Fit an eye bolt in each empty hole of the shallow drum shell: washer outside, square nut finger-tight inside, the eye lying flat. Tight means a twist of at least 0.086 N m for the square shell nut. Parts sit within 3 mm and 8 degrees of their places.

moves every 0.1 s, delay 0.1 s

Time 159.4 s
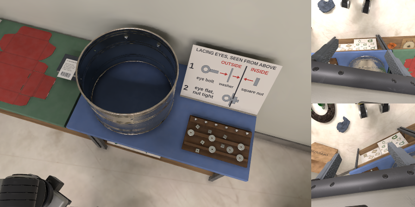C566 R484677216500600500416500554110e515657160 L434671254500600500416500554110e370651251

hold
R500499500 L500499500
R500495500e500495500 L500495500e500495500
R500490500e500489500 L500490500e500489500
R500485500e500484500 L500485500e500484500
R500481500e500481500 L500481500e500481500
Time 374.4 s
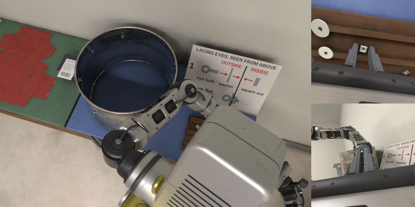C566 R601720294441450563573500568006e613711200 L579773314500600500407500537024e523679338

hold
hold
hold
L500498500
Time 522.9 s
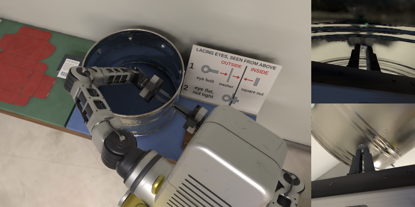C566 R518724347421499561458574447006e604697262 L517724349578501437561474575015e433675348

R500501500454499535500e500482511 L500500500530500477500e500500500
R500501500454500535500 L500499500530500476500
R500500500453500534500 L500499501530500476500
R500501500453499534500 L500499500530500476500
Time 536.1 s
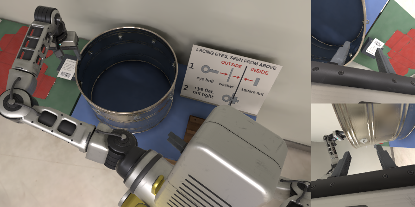C566 R512725313425500566500600500060e614692254 L416692383501600500400501498060e405647312

hold
hold
hold
hold
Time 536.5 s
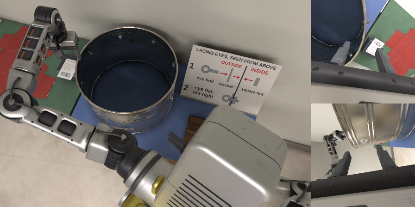C566 R512725313425500566500600500060e614692254 L416692383501600500400501498060e405647312

done
